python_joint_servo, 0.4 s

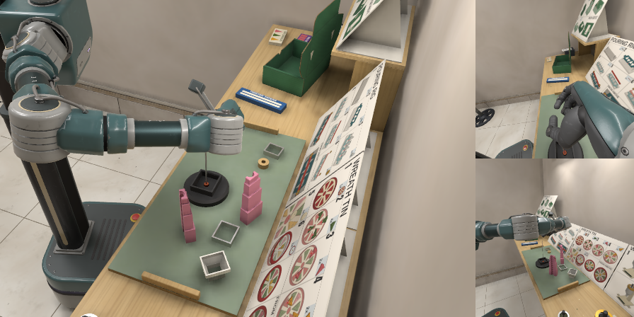R joints 115 66 -123 85 -18 75 146, 469 -225 248, -55 51 -67, 64 77 6, 5, tips 17 32 107, 18 62 108, 7 43 74, -10 41 65, -22 40 59. Torso joints 659. Base. Camera 543 -1042 891, 0 73 -68, 100 3 3
arm.servo_j([1.999, 1.153, -2.153, 1.481, -0.313, 1.311, 2.546])
arm.gripper.move(0.005)
arm.move_thumb(0.017, 0.032, 0.107)
arm.move_index(0.018, 0.062, 0.108)
arm.move_middle(0.007, 0.043, 0.074)
arm.move_ring(-0.010, 0.041, 0.065)
arm.move_little(-0.022, 0.040, 0.059)
torso.move(0.659)
base.move(0.000, 0.000, 0.000)

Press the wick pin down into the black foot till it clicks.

arm.servo_j([2.027, 1.201, -2.095, 1.581, -0.412, 1.237, 2.374])
arm.gripper.move(0.006)
arm.move_middle(0.007, 0.044, 0.073)
arm.move_little(-0.021, 0.040, 0.059)
